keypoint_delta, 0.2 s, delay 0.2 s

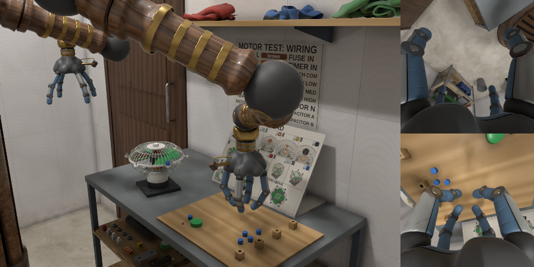R 132 548 1070, 0 100 0, 37 0 93, 42, tips 0 -31 179, 31 0 178, 0 31 179, -30 0 179. L -572 309 1639, 0 100 0, 77 0 -64, 195, tips 0 110 179, 110 0 179, 0 -110 179, -110 0 179. Base. Camera 634, 0 28 96, 100 1 0

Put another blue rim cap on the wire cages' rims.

R549532457522500491483500509t500500500i500500500m500500500r500500500 L500500500501500500500500500 B500500500
